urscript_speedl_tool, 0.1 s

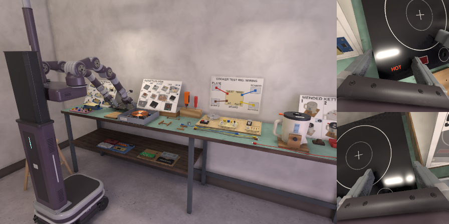R -377 519 1897, 25 79 57, 89 5 -45, 94. L -560 527 1952, 48 85 21, 66 -19 -73, 94. Base. Camera 575, 0 29 96, 100 1 0

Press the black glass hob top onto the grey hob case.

speedl(in_tool([0.000, 0.000, 0.000, 0.00, 0.00, 0.00]), a=5) # right
rq_move(1) # right
speedl(in_tool([0.000, 0.000, 0.000, 0.00, 0.00, 0.00]), a=5) # left
rq_move(0) # left
set_base([0.000, 0.000, 0.00])
